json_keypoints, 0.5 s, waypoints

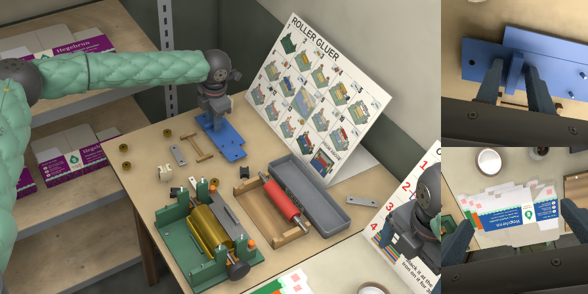R 752 2 303, 0 0 -100, 0 -100 0, 110. L 769 724 29, -1 0 -100, 1 -100 0, 30. Base. Camera 226 -247 1103, 35 59 -73, 87 -49 1
{"right": {"points": [751.8, 2.3, 423.2, 751.5, 67.0, 303.1, 751.5, -63.0, 303.3]}, "left": {"points": [769.3, 723.4, 149.2, 768.9, 698.6, 29.2, 768.2, 748.4, 29.2]}, "base": [0.0, 0.0, 0.000]}

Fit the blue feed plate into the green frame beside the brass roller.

{"right": {"points": [751.9, 2.3, 423.1, 751.7, 67.1, 303.0, 751.6, -62.9, 303.2]}, "left": {"points": [768.0, 724.1, 149.3, 768.1, 713.6, 29.3, 767.8, 733.6, 29.3]}}
